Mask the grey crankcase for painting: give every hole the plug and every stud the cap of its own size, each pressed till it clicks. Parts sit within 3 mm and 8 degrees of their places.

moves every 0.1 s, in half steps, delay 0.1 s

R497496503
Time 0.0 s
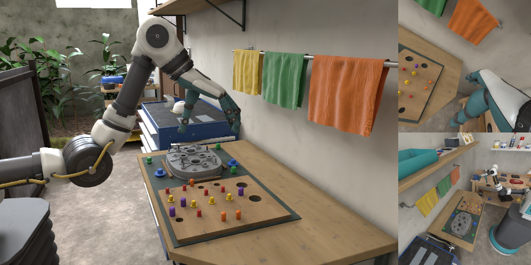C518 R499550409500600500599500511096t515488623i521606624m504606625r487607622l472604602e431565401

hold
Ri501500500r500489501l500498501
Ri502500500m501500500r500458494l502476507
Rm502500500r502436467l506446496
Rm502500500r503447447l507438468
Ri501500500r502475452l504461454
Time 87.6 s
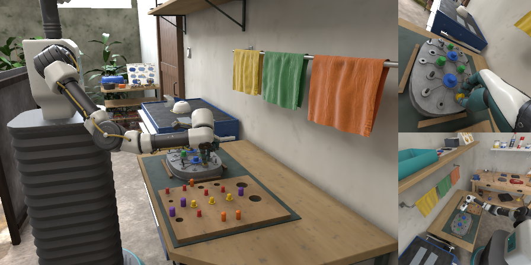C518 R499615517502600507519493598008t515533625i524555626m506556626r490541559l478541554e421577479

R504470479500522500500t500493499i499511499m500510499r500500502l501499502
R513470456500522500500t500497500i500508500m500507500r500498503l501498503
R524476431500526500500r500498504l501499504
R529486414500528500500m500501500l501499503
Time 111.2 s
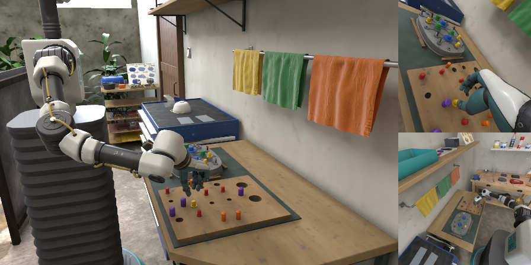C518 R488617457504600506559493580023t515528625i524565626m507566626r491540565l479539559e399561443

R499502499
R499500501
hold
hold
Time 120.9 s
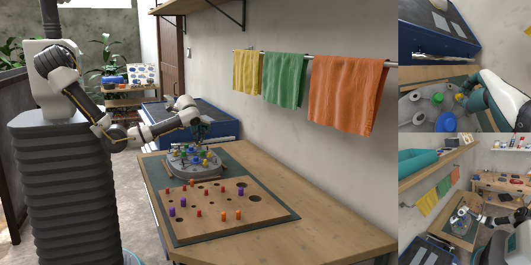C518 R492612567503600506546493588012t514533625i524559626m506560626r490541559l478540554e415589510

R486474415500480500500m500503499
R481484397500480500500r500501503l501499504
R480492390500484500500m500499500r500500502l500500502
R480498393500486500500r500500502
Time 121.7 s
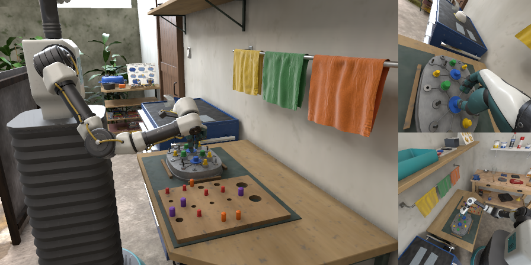C518 R486608524502600507520493598021t515529625i524564626m506565625r490541565l479539560e413581473

R481512391500484500500
R480514393500486500500
R481516394497484500500
R483516404497482500500
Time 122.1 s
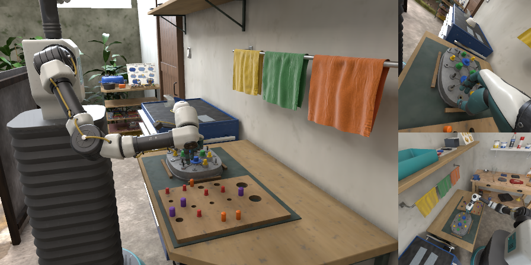C518 R483611504501600508509492599021t515529625i524564626m506565625r490540566l479539560e409576462

R486516421499482501500
R488516435500484500500
R491512458500484500500
R494512477499482501500
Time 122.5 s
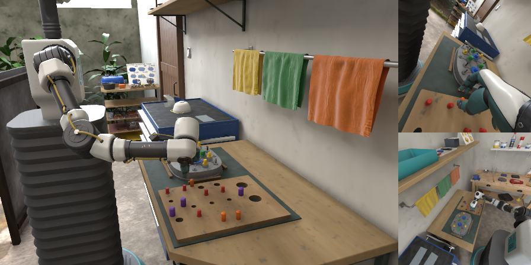C518 R481615486500600507497493600021t515529625i524564626m506565625r490540566l479539560e409571457

R497508492
R499506499
hold
hold
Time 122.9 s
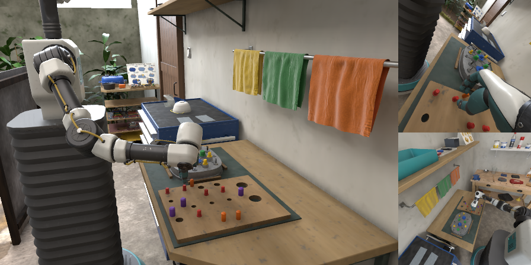C518 R480617482499600507489493599021t515529625i524564626m506565625r490540566l479539560e411571458

hold
R499510501
R499522501499498499500
R497528503
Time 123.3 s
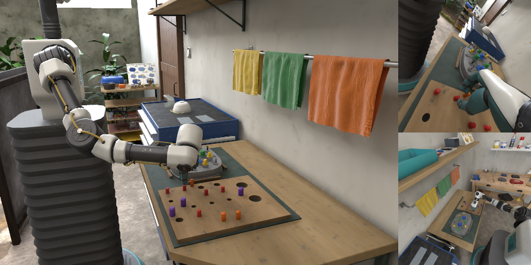C518 R480619482499600507489493599021t515529625i524564626m506565625r490540566l479539560e411571458

R497526503500500500500
R497522503
R500516503t500506500i500494500m500495500
R499508501
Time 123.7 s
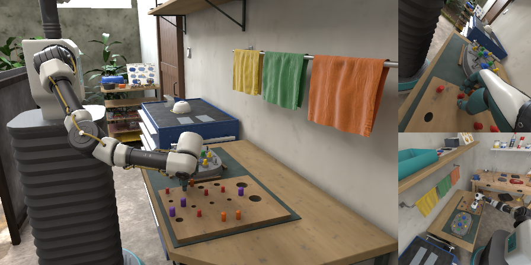C518 R480625482499600507489493599021t515529625i524564626m506565625r490540566l479539560e411573460

R499502501t500506500i500494500m500495500
R499500501t500506500i500494500m500495500
R499498501t500505500i500494500m500495500
Rt500505500i500493500m500495500
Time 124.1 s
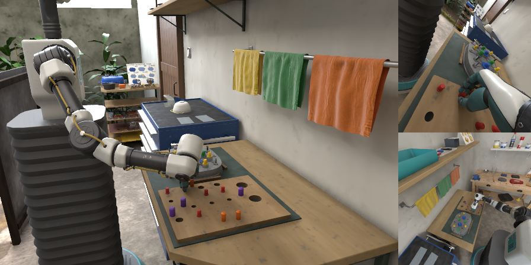C518 R480626482499600507489493599006t515536625i524556626m506558626r490540566l479539560e411573461

Rt500504499i499497499m500499499
R499496501t501508497i498497498m500498498r500500499l500500499
R499488501t501513495i498495497m500496497r500500497l501500497
R499474504t501511496i499496497
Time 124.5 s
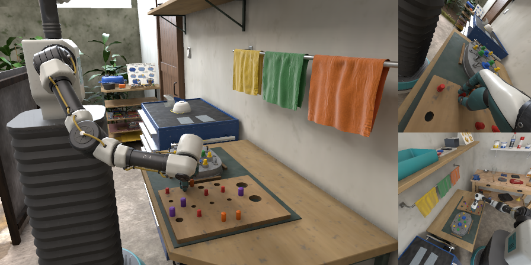C518 R480626482499600507489493599004t515537625i524554627m506557625r490540565l479539559e411573461

R500456511500502500500t501508497r500500497
R503442523r500500497l501500497
R511438548500502500500i499496498
R521440572500502500500r500500497
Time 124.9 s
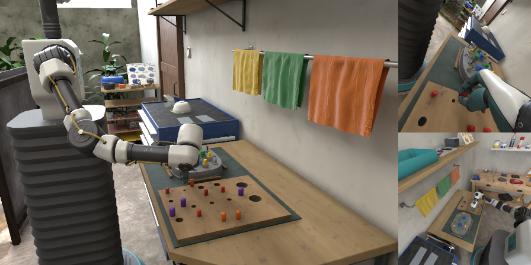C518 R481617485499600507490493599004t515537624i524555625m507557625r491540561l479539556e411572459

R527454586500504500500r500500497l500500498
R527468586
R523482576t501509497r499501498l500501498
R517490559501502499500
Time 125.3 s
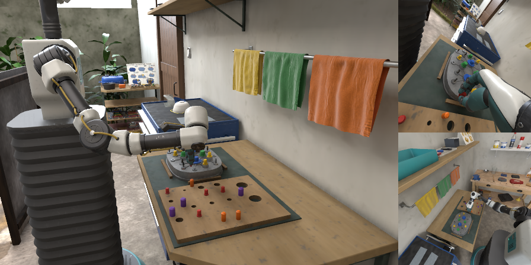C518 R486609502499600507492493599004t515538624i524555625m507557625r491540558l479539553e416574467

R510496541r499501499
R504500524500502500500i499495498m499495498r500501499l500501499
R500504511
R499504504r500501499
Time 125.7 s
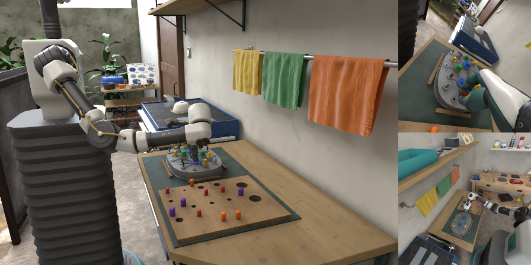C518 R489609510499600507493493599003t516538624i524555625m506557625r490541557l479540552e420575473

R499504501
Rt500510497m500495498r500501499l500501499
hold
R496496501i498495499r500502499
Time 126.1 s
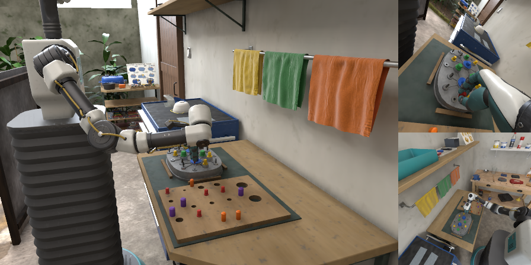C518 R489610510499600507493493599003t515538624i524554625m506557625r490542556l478542551e420576473

Rm500494498
hold
R497498500
R496510499
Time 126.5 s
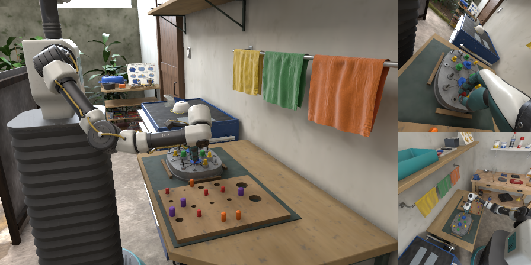C518 R489610510499600507493493599003t515538624i524554626m506557625r490543556l478542551e419576473

R496522499
R496526499
R497520500
R497514503
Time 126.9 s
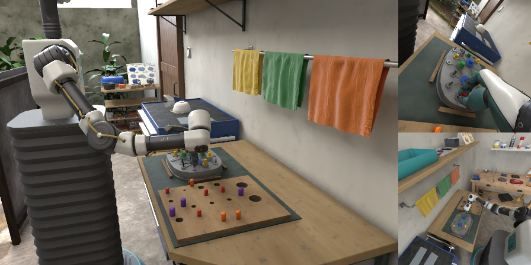C518 R488615509499600507493493599003t515538624i524554626m506557625r490543556l478542551e419577474

R497512503
R497508503
R497510500
R497510500
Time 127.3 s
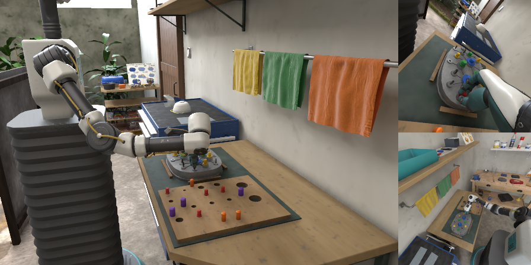C518 R488617509500600507493493599003t515538624i524554626m506557625r490543556l478542551e418577474

hold
hold
R497502500
R497494500
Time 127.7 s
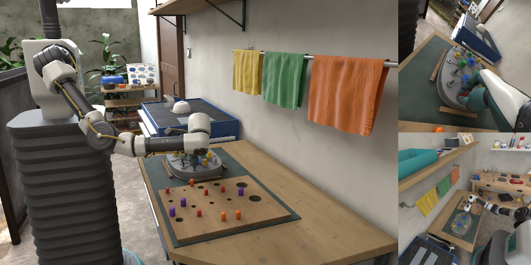C518 R488617509500600507493493599003t515538624i524554626m506557625r490543556l478542551e418577474

R499484501
R497474503
R497470503
R496474501
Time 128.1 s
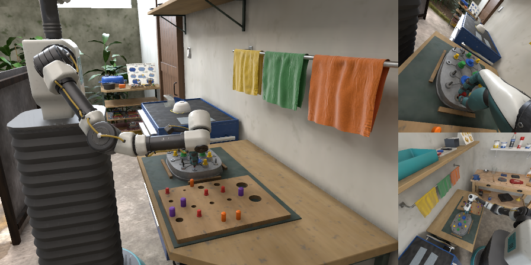C518 R488614509499600507493493600003t515538624i524554626m506557625r490543556l478542551e419577474

R497478503
R499486501
R499492501
hold
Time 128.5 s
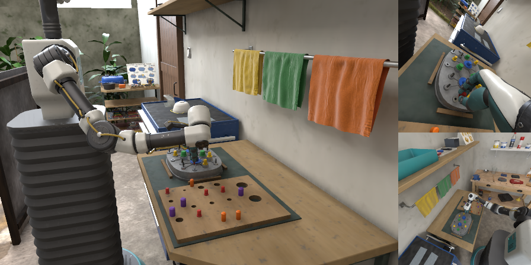C518 R488611509499600507493493599003t515538624i524554626m506557625r490543556l478542551e419576473

hold
R499508501
R500520500
R499524501
R499518501
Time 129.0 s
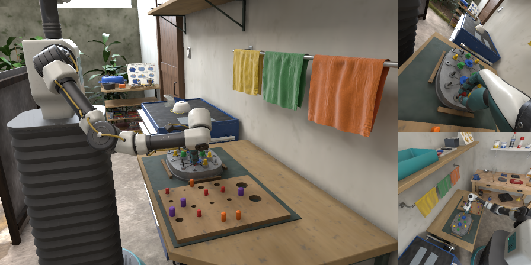C518 R489614509499600507493493600003t515538624i524554626m506557625r490543556l478542551e419576473

R497516503
R497512503
R497508503
R497510500
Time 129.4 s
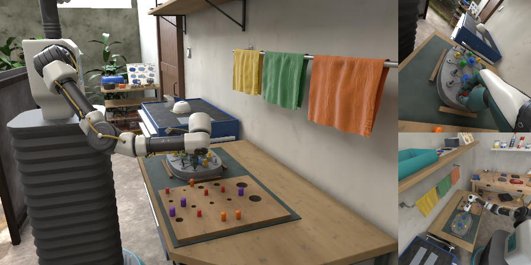C518 R489617510499600507493493599003t515538624i524554626m506557625r490543556l478542551e419577474

hold
hold
R497502500
R497492500
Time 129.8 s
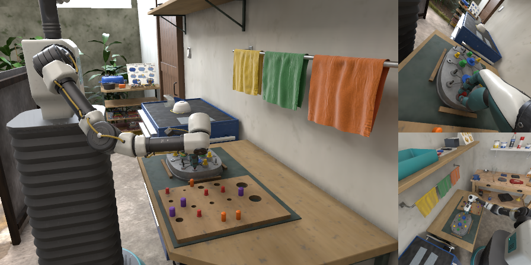C518 R489617510500600507493493599002t515538624i524554626m506557625r490543556l478542551e419577474

R497484500
R499474501
R497470503
R497472503
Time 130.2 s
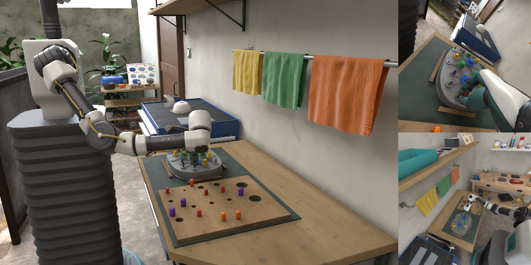C518 R489614509499600507493493599003t515538624i524554626m506557625r490543556l478542551e419577474

R496480501t500509497m500493497
R497486500
hold
R499494501
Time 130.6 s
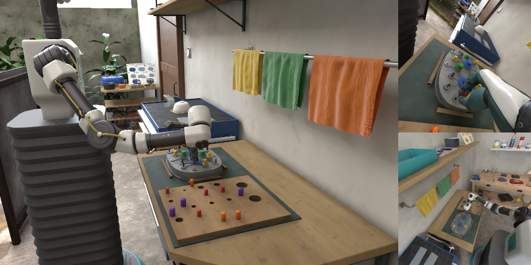C518 R488611509499600507493493599003t515538624i524554626m506557625r490543556l478542551e419576473

hold
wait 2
R499510501497500497500
R500522500497500494500
R499524501
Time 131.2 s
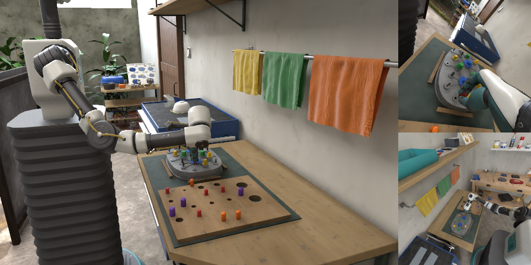C518 R489612509500600506493494600003t515538624i524554626m506557625r490543556l478542551e419576473

R499520501
R497516503
R496512501
R496508501
